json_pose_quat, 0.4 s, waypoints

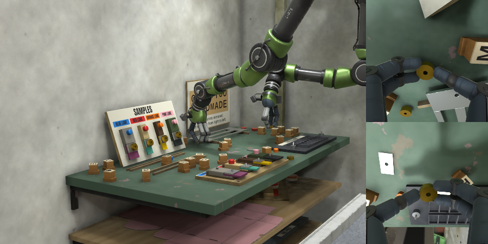R 401 -79 79, 0 0 -100, 9 -100 0, 18, tips 0 -18 129, 12 17 130, -12 17 130. L 656 54 13, -5 3 -100, 91 -42 -5, 16, tips 0 17 129, 12 -16 131, -12 -17 131. Base. Camera -493 1823 435, 56 -81 -16, -82 -57 -1
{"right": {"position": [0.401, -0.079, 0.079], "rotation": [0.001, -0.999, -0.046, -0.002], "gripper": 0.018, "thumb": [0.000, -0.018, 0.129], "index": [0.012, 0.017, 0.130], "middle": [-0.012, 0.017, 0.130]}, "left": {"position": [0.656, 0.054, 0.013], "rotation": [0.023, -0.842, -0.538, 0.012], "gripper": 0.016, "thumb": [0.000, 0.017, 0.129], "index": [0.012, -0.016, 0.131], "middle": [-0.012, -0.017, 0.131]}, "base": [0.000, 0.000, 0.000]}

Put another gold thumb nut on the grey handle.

{"right": {"position": [0.379, -0.022, 0.080], "rotation": [-0.004, -0.981, -0.192, 0.000], "gripper": 0.002, "thumb": [0.000, -0.013, 0.127], "index": [0.012, 0.012, 0.128], "middle": [-0.012, 0.013, 0.128]}, "left": {"position": [0.611, 0.099, 0.079], "rotation": [0.022, -0.825, -0.564, 0.014], "gripper": 0.002, "thumb": [0.000, 0.012, 0.127], "index": [0.012, -0.013, 0.129], "middle": [-0.012, -0.013, 0.129]}}
